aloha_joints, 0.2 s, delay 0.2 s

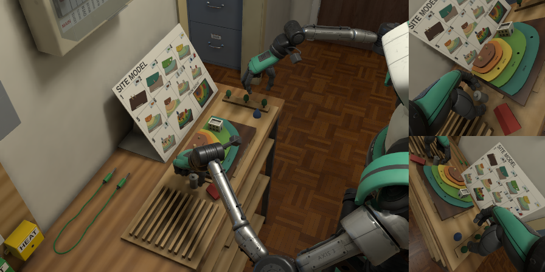R joints 60 70 -47 112 77 -65 6, 516 -258 135, 0 -2 -100, 86 51 -1, 48, tips 15 15 124, 24 78 125, 7 78 126, -10 40 66, -21 39 59. L joints 55 38 -46 98 49 -71 13, 577 123 56, 0 1 -100, -87 49 1, 44, tips 15 -18 124, 24 -76 125, 6 -77 125, -10 -40 66, -21 -39 60. Torso joints 231. Base. Camera 190 780 973, 33 -63 -70, -90 -43 -4
[0.954, 0.655, -0.800, 1.714, 0.859, -1.236, 0.228, 0.46, 0.015, -0.018, 0.124, 0.024, -0.076, 0.125, 0.006, -0.077, 0.125, -0.010, -0.040, 0.066, -0.021, -0.039, 0.060, 1.055, 1.228, -0.813, 1.957, 1.351, -1.134, 0.101, 0.50, 0.015, 0.015, 0.124, 0.024, 0.078, 0.125, 0.007, 0.078, 0.126, -0.010, 0.040, 0.066, -0.021, 0.039, 0.059, 0.231, 0.000, 0.000, 0.000]

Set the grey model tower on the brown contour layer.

[0.953, 0.655, -0.800, 1.712, 0.858, -1.234, 0.226, 0.29, 0.015, -0.028, 0.124, 0.024, -0.066, 0.125, 0.006, -0.067, 0.125, -0.010, -0.040, 0.066, -0.021, -0.039, 0.060, 1.055, 1.228, -0.813, 1.957, 1.351, -1.134, 0.101, 0.50, 0.015, 0.016, 0.124, 0.024, 0.078, 0.125, 0.007, 0.078, 0.126, -0.010, 0.040, 0.066, -0.021, 0.039, 0.059, 0.231, 0.000, 0.000, 0.000]
